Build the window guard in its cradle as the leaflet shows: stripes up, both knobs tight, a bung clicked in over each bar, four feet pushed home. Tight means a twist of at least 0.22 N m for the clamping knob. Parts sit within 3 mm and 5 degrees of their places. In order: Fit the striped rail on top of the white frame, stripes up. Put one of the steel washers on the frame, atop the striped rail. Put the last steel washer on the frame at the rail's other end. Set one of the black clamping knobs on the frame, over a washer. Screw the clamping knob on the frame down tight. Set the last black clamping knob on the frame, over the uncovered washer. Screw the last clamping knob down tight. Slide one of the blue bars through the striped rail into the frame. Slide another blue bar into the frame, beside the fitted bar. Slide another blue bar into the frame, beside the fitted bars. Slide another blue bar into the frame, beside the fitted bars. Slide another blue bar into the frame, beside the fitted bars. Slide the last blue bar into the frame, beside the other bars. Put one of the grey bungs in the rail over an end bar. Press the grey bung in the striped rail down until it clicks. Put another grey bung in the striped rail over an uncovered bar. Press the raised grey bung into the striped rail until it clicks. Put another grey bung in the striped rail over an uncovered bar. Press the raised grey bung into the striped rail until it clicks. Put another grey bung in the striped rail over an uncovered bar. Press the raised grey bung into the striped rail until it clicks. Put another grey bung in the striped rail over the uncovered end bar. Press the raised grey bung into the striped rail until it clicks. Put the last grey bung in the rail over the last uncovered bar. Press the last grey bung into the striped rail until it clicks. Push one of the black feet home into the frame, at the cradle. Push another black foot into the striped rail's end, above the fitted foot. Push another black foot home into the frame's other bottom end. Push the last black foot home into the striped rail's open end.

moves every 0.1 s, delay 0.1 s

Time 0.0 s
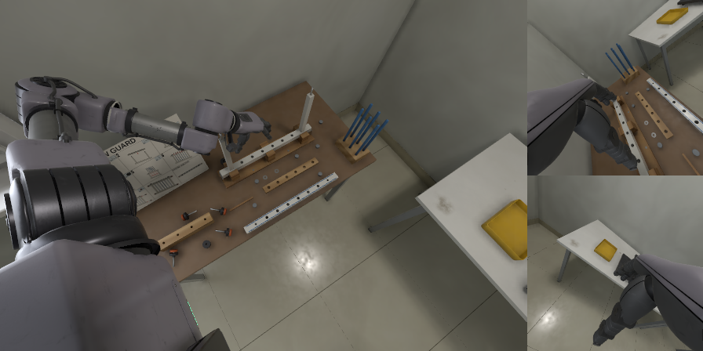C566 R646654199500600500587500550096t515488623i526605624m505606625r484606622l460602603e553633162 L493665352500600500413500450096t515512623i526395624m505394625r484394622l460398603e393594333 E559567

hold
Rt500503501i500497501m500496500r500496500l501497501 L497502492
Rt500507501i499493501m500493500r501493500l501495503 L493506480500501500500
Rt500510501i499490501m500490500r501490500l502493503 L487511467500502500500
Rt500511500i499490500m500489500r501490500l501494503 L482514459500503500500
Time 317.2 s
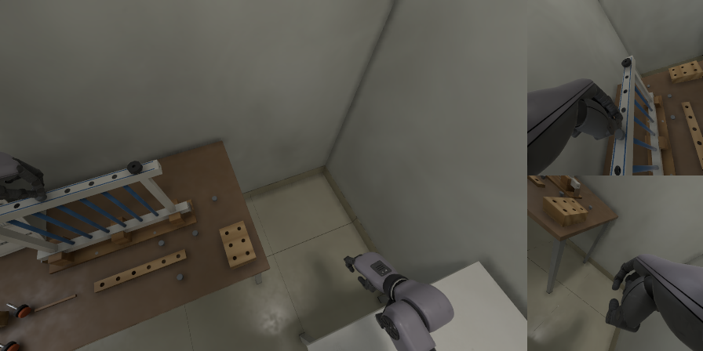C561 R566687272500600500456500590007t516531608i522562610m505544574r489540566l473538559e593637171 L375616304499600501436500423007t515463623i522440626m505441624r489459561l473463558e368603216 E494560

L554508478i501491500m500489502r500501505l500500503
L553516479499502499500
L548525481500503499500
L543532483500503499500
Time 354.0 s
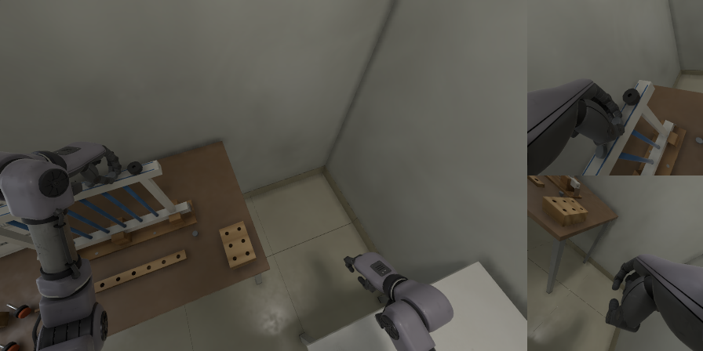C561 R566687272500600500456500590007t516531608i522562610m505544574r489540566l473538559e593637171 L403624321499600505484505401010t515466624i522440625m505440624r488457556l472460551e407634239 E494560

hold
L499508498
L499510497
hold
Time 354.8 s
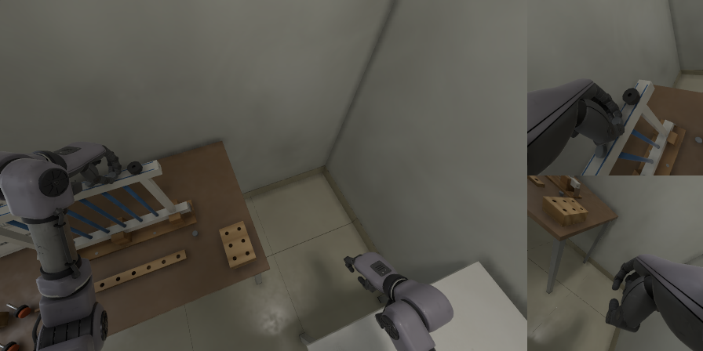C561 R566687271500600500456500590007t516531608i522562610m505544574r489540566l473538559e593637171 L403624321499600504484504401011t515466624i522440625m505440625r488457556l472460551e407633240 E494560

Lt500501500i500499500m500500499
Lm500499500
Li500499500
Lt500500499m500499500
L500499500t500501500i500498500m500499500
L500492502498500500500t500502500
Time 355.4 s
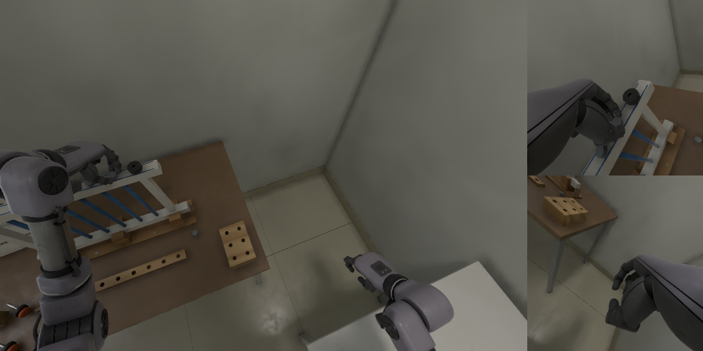C561 R566687271500600500456500590007t516531608i522562610m505544574r489540566l473538559e593637171 L403624321499600504484504401016t516468624i522437626m505437625r488457556l472460551e407633240 E494560

L500486503496500499500t500501501i500502500r500503510l501502509
L500488503t500497501i500502500
hold
Lt500495500l500500502
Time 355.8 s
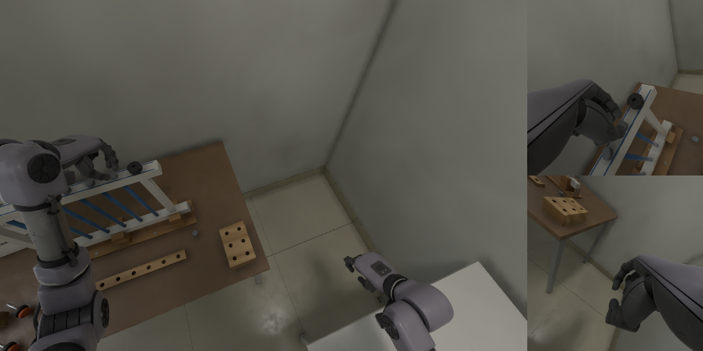C561 R566687271500600500456500590007t516531608i522562610m505544574r489540566l473538559e593637171 L403620322500600500484500401014t515466625i522438626m505437625r489460566l473462560e408630244 E494560

Lt500495500
Lt499495500
Lt500495500
L500500500t500495500
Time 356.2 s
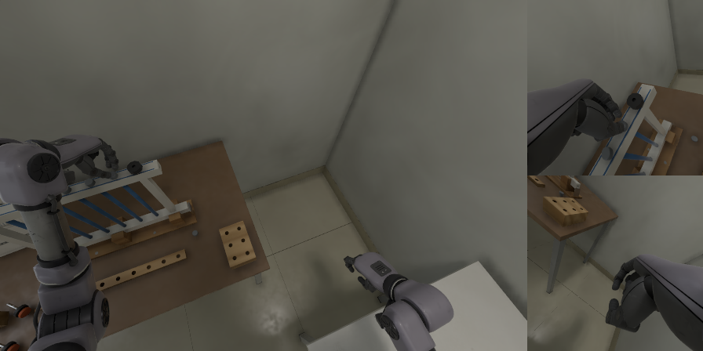C561 R566687271500600500456500590007t516531608i522562610m505544574r489540566l473538559e593637171 L403620322500600500484500401008t515460625i522438626m505437625r489460566l473462560e408630245 E494560

Lt501495498i500505499m500503500
Lt501485494i499511497m500508498r500499498l500500498
Lt500499500i500504500m500502500r500500501l500501500
Li500504501m500503501r500500501l500500501
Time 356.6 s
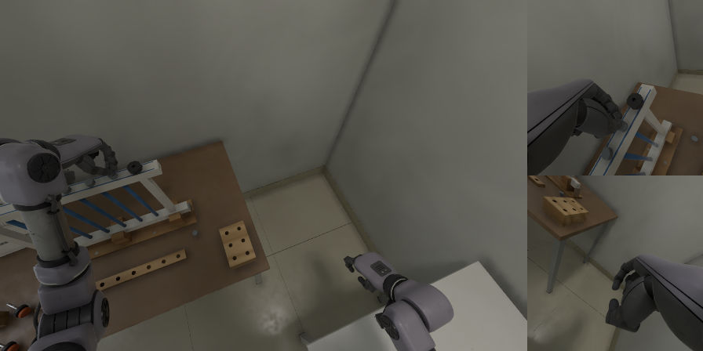C561 R566687271500600500456500590007t516531608i522562610m505544574r489540566l473538559e593637171 L403620322500600500484500401000t515455623i521443625m505441624r489460565l473463559e408630245 E494560

Lm500502501l500500501
Li499506500m500504501
Lm500505500
L500504499t500499500m500505500
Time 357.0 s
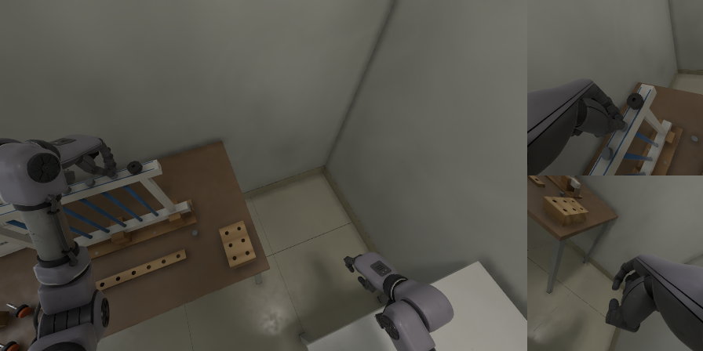C561 R566687271500600500456500590007t516531608i522562610m505544574r489540566l473538559e593637171 L403620322500600500484500401000t515458625i521447626m505446626r489460566l473462560e408630245 E494560

L500508499t500495499i500505498m500502499
L499510498m500501499r500500498l500500498
L499512497t501491497i500505498m500501499r500500497
L500515496i499508498m500502499l500500498
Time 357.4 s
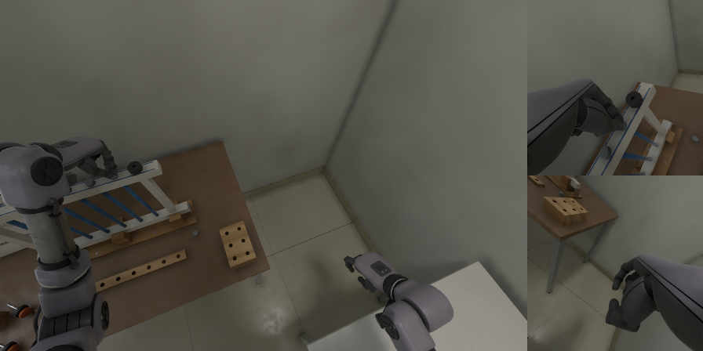C561 R566687272500600500456500590007t516531608i522562610m505544574r489540566l473538559e593637171 L403621322500600501484501401000t515457625i521446626m505447625r489460564l473462558e407631243 E494560

L500517495r500499498
L500517495i499509497l500499499
Lt501492497i499507497
Lt501491497i499508497m500502499r500500499l500500499
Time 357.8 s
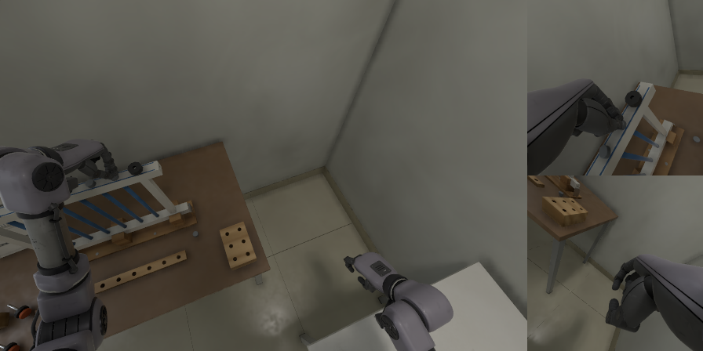C561 R566687272500600500456500590007t516531608i522562610m505544574r489540566l473538559e593637170 L403622321500600502484502401000t515457624i521446627m505448624r489459563l473462557e407632241 E494560

Lt501489496i499509496m500503498l500500499
L500515497t502488495i499510496r500500498
L500507499t502487495i499511496m500504498l500500499
L501497500t501490497i499511497m500502500
L501488491498503500500t501496498i500506498m500498500r500500501
